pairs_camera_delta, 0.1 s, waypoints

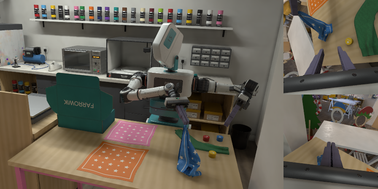R 226 139 1172, 22 65 -73, -97 4 -25, 2. L 471 158 1261, -58 80 -14, 24 34 91, 46. Base. Camera 747, 4 -95 -32

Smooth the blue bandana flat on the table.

R: position x=-22 y=+28 z=+60 rotation rx=+5.5 ry=+0.8 rz=+1.6 grip=-2 | L: position x=-24 y=+6 z=-12 rotation rx=-6.1 ry=+12.7 rz=-6.6 grip=-3 | base forward=+0 left=+0 turn_left=+0.0
